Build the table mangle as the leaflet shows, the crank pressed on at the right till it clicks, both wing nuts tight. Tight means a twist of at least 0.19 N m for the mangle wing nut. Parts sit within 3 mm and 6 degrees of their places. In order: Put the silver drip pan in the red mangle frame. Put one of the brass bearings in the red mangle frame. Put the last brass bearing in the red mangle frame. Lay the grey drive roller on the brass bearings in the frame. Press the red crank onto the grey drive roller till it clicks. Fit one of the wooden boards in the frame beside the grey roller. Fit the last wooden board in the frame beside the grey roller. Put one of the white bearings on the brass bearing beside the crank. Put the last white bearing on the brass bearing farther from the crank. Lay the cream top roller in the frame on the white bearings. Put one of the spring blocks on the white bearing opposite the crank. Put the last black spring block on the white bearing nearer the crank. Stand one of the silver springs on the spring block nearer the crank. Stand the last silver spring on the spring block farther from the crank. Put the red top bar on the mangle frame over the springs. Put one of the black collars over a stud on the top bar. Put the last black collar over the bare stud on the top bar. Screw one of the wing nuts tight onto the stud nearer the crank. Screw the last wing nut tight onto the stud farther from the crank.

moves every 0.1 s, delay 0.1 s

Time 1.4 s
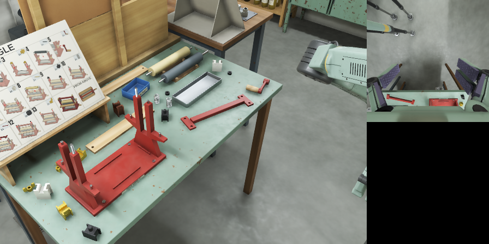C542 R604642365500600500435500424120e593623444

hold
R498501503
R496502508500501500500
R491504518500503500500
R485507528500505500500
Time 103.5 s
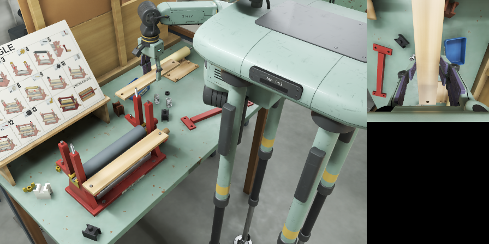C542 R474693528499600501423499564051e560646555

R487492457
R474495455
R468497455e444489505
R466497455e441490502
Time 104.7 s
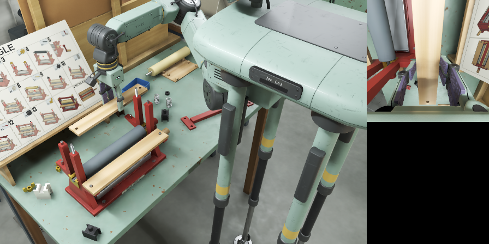C542 R444689479500600500423500564051e502636548

Re496502499
R500499500
hold
hold
R500500497
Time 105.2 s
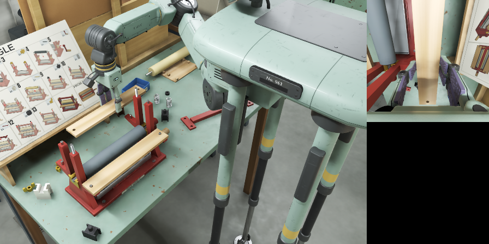C542 R443688479500600500423500563051e501636548

R499501492
R497502483
R495503475
R494504468500501500500
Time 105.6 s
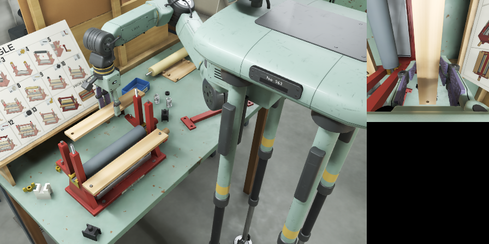C542 R442689472500600500423500564051e496635545

R493505464
R493505464e466509482
R494504469e468516484
R496503476e478509487
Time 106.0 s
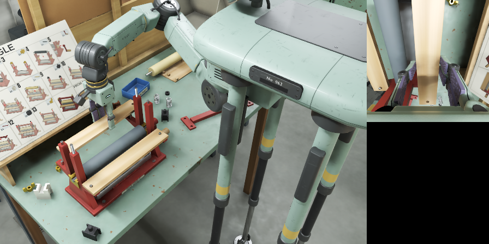C542 R440691457500600500423500564051e482637537

R498502484e487501489
R499501491
R499502497
R499503500
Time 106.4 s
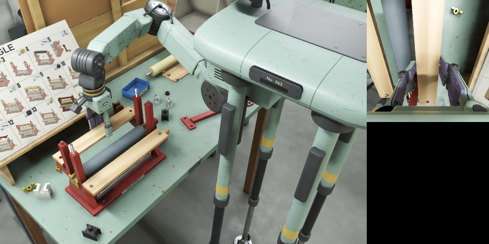C542 R439692453500600500423500564051e479637534

R500505500
R500506500
R500506500
R500507501
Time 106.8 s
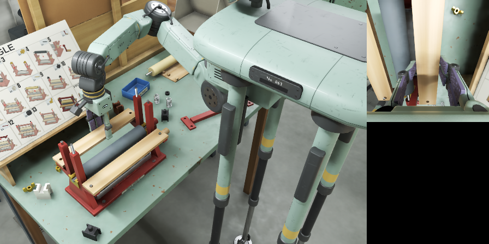C542 R439695453500600500423500564051e478638534

R500507500
R500506500
R500504500
hold
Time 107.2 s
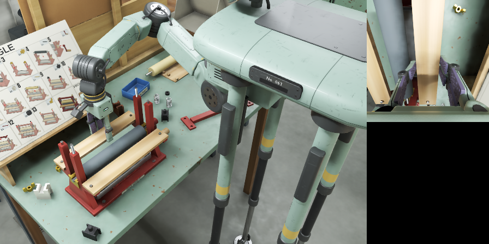C542 R439698453500600500423500564051e478639534

hold
R500501500501500500510
hold
hold
hold
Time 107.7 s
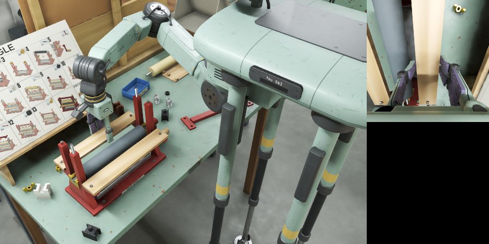C542 R439698453500600501423500564060e478639534

hold
hold
R500491500
R500482500
R497480500500497500500
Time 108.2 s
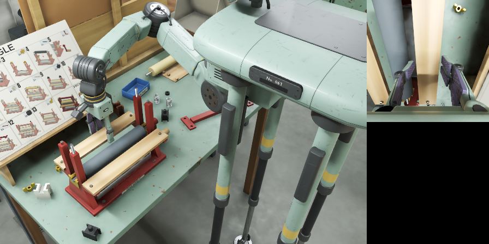C542 R439695453500600501423500564062e478637534

R495484500500494500500
R490489499500489500500
R487494498500485500500
R485496498500483500500
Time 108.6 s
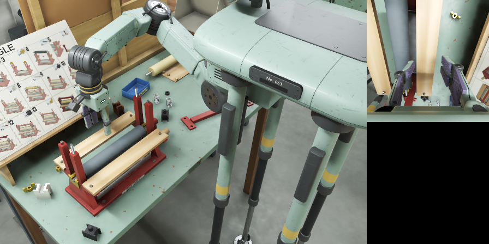C542 R436689452500600500416500555062e477637532

R484495498500481500528
R484495498500480500500
R483495498500481500500
R483495498500481500500
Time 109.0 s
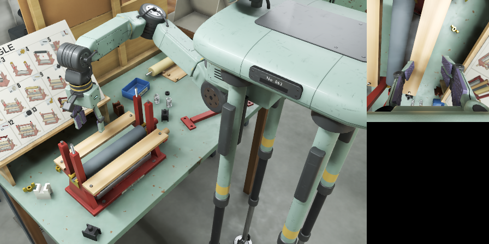C542 R429687451500600500404500529070e473640529

R483495498500481500500
R484495498500481501500
R484495498500481501500
R484495498500481500500
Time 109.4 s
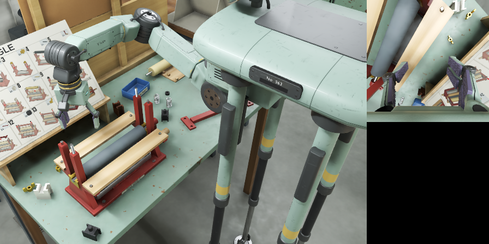C542 R422685451500600500400500502090e469642525

R483495498500481500500
R483495498500481501500
R484495498500481501500e495495491
R483494498500481500500e497489490
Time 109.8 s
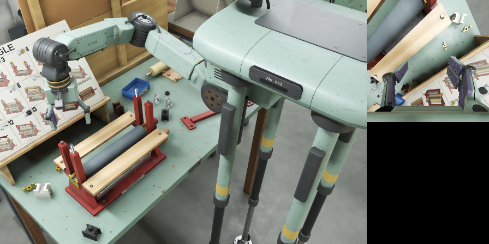C542 R415683450500600500404500474090e466642521

R483494498500481500500e495492489
R484495498500481501500
R484495498500480501500
R483495498500481500500
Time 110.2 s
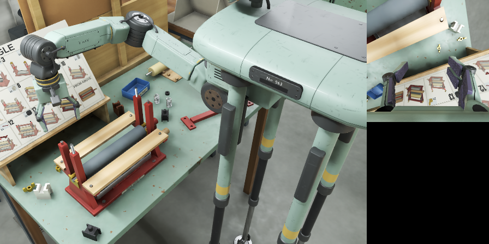C542 R408680449500600500415500447090e463640517

R483495498500481500500
R484495498500481501500
R484496498500481501500
R485500496500481501500
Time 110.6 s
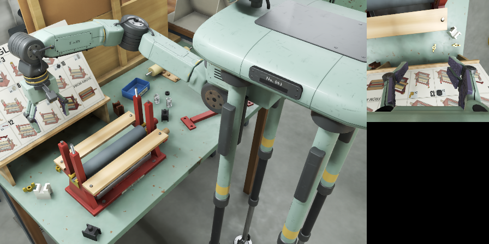C542 R401678448500600499433499426090e460641512

R488507491500481500500
R492518485500481500500
R496527480500481501500
R499536476500481501500
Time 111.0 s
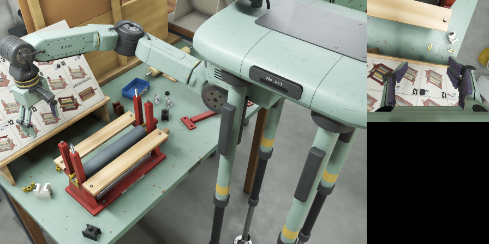C542 R397683443500600499457499410090e456646507

R500539474500481501500
R501541473500481500500
R500541473500482500500
R500537475500483500500
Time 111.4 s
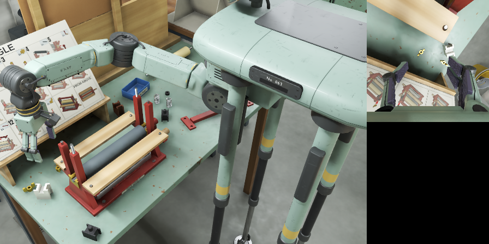C542 R397700432500600500484500401090e452654501

R501531479500485501500
R501522486500490501500
R501514490499494500500
R500506496499497500500
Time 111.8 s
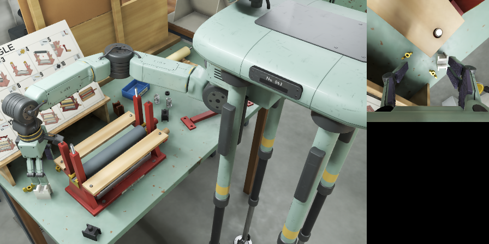C542 R397712424500600500503500400090e450659497

hold
hold
R499501498500500500494
R499504496
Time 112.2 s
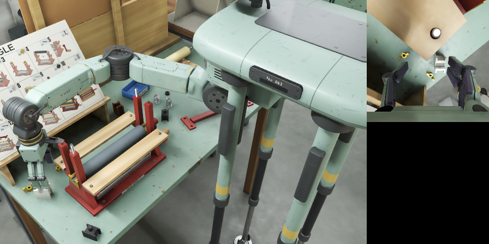C542 R397713423500600499505499400090e450660497

R499506494501500500500
R499507494
R499506495
R499504498
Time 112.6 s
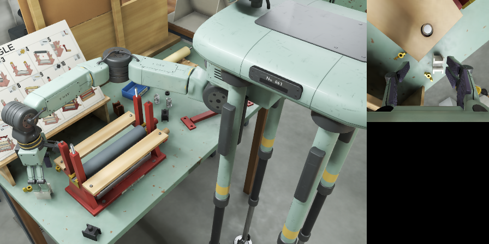C542 R397715421500600500505500400084e449661494

R500505499
R500507500
R500507500
R500505500
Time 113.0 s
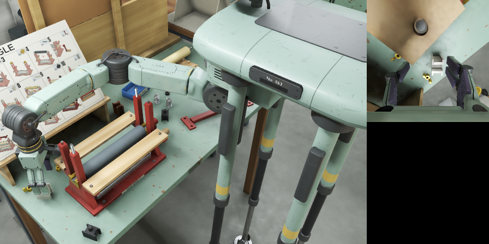C542 R397718420500600500505500400084e449662494

hold
hold
R500500500500499500460
R500500500500499500460
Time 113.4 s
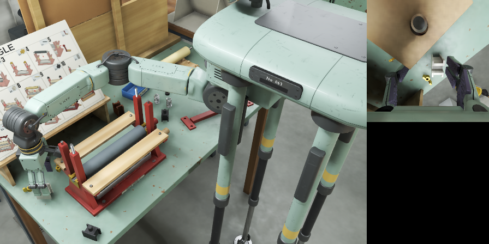C542 R397719420500600500505500400084e449662494

R500500500500500500460
R500500500500500500460
R500500500500500500460
R500500500500500500460
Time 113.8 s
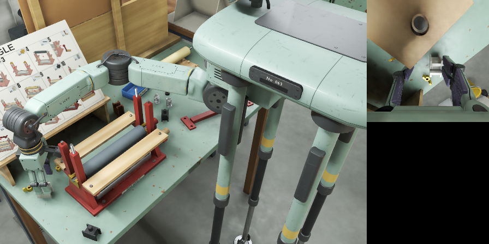C542 R397719420500600500506500400056e449662494

R500500500500500500460
R500500500500500500460
R500500500500500500466
hold
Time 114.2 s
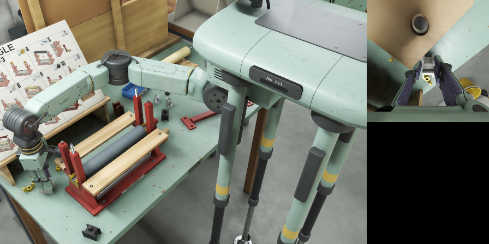C542 R397719420500600500506500400027e449662494

hold
hold
hold
hold
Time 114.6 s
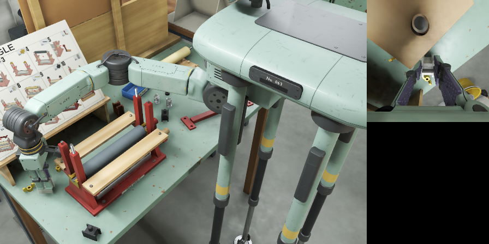C542 R397719420500600500506500400027e449662494

R500496502
R500491505
R500482509
R499475513
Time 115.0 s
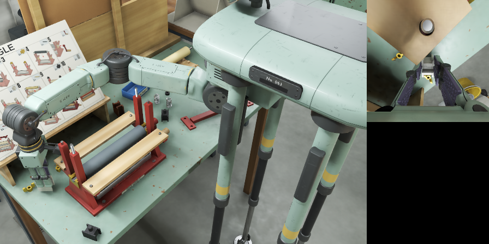C542 R397715422500600500506500400027e449660496

R499467516
R500463518
R502461519500501500500
R506461519500502500500
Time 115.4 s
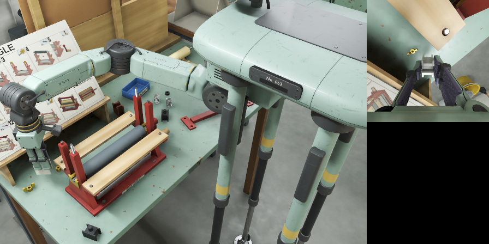C542 R397700430500600500505500400027e452653500

R514463518501504500500e511476515
R522465516501506500500e515469517
R532466514500509500500
R538468513500511499500
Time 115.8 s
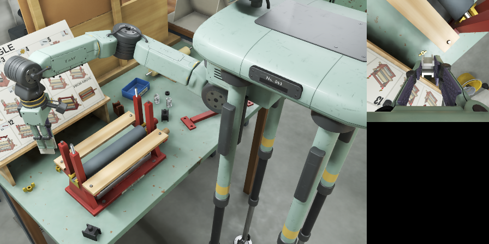C542 R406684437499600500496500400027e458642509

R540469512500511499500
R542468512500511499500
R542468512500511499500
R541469513500512499500
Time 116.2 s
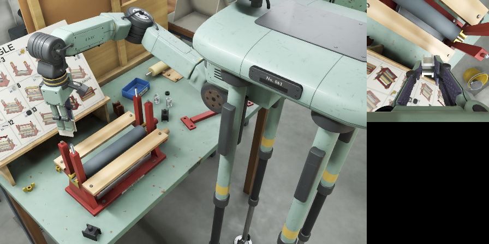C542 R423671442498600500480500402027e467633518

R541470513500512499500
R542469512500511499500e521486515
R541468512500511498500e520488513
R540470512500511498500
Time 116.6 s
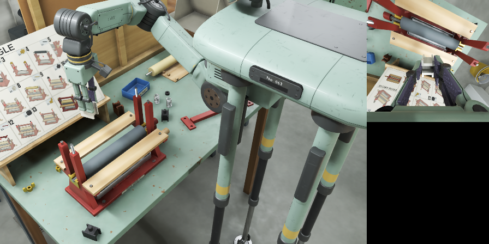C542 R440658448499600500464500407027e476627525

R540473513500511499500
R542477515500512499500
R543486518500512499500
R543494519500512499500
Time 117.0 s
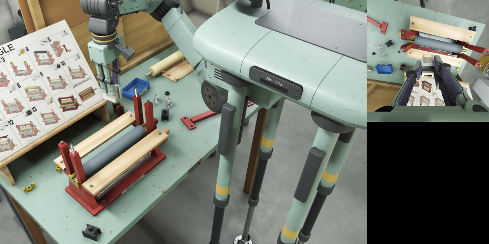C542 R458649455499600500449500414027e488622532

R541500520500512499500
R536503519500510499500
R526504515500507499500
R516503509500505499500
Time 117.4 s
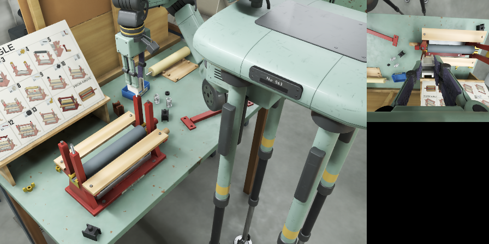C542 R472649463498600501438500422027e501623541

R507501503
hold
hold
hold
R499502501
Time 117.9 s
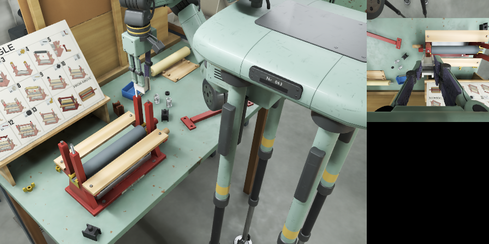C542 R474649464500600501436500423027e502623542

R498506501499500500500
R498512500
R499516500499499499500
R500519500e501507505
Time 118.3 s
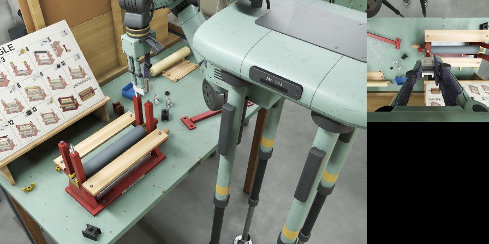C542 R474653464500600500436500423027e501626543

R500519500500500500500
R500516500
R500513500
R500517500
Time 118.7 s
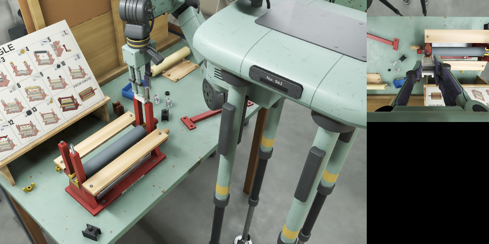C542 R474660464500600500436500423027e502628545

R500523500
R500531501
R500536500
R500539500
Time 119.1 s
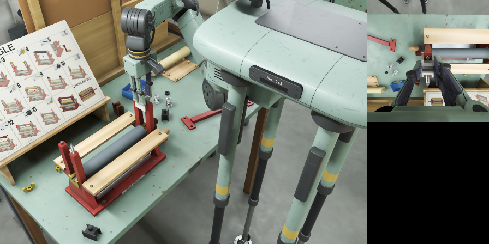C542 R473672464500600500436500423027e501634547

R500536500
R500530500
R500522500
R500513500
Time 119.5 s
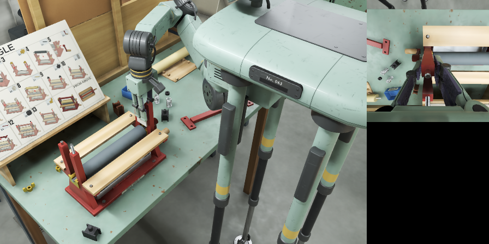C542 R473686464500600500436500423027e500640549

R500506500
hold
R500501500
hold
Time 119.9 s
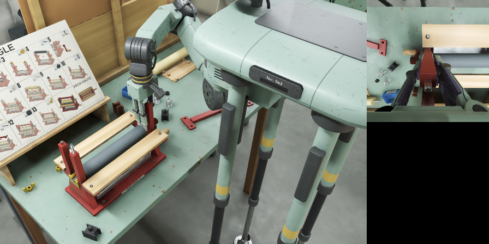C542 R473689464500600500436500423027e500641549

hold
R500501500500500500511
hold
hold
hold
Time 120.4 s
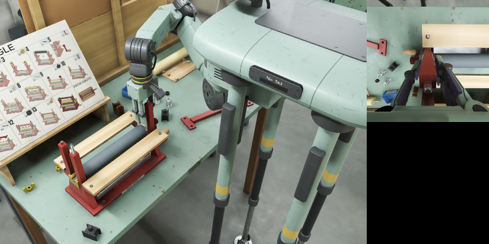C542 R473689464500600500436500423038e500641549

hold
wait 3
R500495500
R500489500500500500510
R500478500
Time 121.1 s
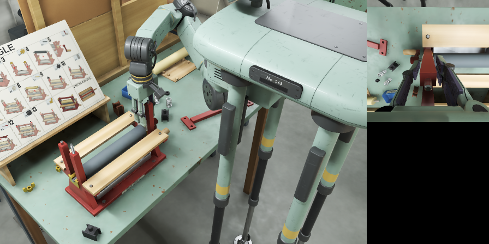C542 R474687464500600500436500423039e500640549

R500469500
R500460500e504481494
R500456500e504478492
R500454500
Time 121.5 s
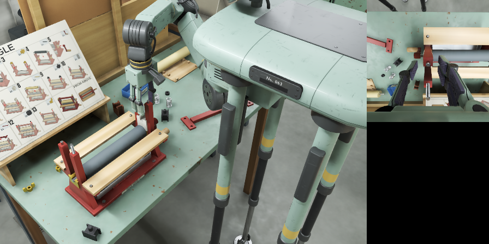C542 R474671464500600500436499423048e502633547

R500455500
R502458502500501499500
R504464506500504499500
R507478514500508500500
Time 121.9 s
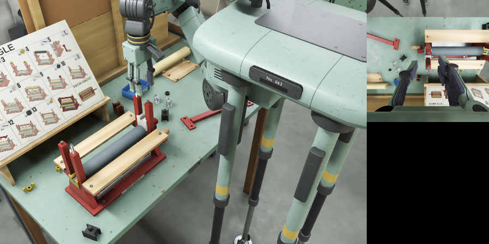C542 R474653465500600499434500425048e503626544

R511492521501512500500
R515505528500515500500
R518513532500518500500e542514518
R519516534500519499500e547517518
